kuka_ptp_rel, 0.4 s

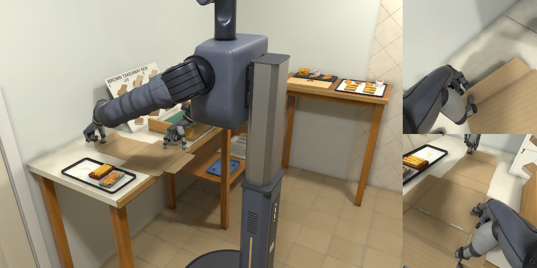R joints 27 56 -73 125 21 -46 83, 350 -96 883, -19 45 -87, 98 12 -15, 57, tips 15 -2 125, 16 96 126, 6 43 74, -10 40 66, -22 39 59. L joints 62 6 -79 47 40 -56 52, 681 46 874, -12 0 -99, -99 -2 12, 0, tips 17 -34 107, 19 -53 109, 6 -44 74, -10 -41 66, -21 -39 60. Torso joints 809. Base. Camera -469 1005 1591, 47 -77 -43, -86 -51 -2

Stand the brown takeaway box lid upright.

R: GRIP(57.1)
R: SET_index({index_x -1.1, index_y -0.1, index_z 0.4})
L: PTP_REL {A1 0.17, A2 2.05, A3 0.10, A4 4.95, A5 -0.67, A6 -2.57, A7 1.86}
L: SET_thumb({thumb_x 3.0, thumb_y -17.6, thumb_z -12.8})
L: SET_index({index_x 4.0, index_y 18.4, index_z -14.7})
L: SET_middle({middle_x 0.1, middle_y 0.0, middle_z -2.3})
L: SET_ring({ring_x 0.0, ring_y -0.5, ring_z -2.8})
L: SET_little({little_x -0.3, little_y 0.2, little_z -2.8})
